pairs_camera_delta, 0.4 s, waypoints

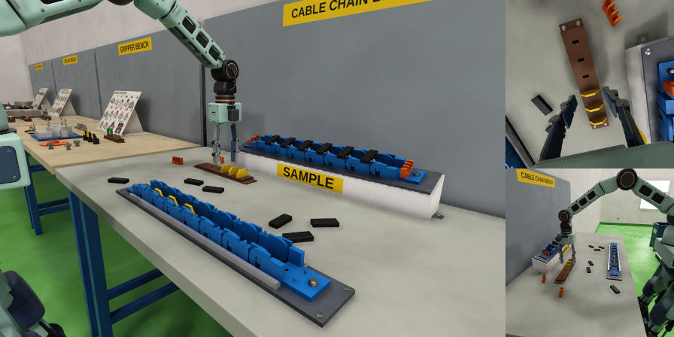R -92 -37 972, -1 96 27, 71 -18 68, 62. Base. Camera 282, 2 -96 -26

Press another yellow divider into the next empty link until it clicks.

position x=+1 y=+28 z=+8 rotation rx=+0.1 ry=+0.0 rz=+0.0 grip=-8 | base forward=+0 left=+0 turn_left=+0.0
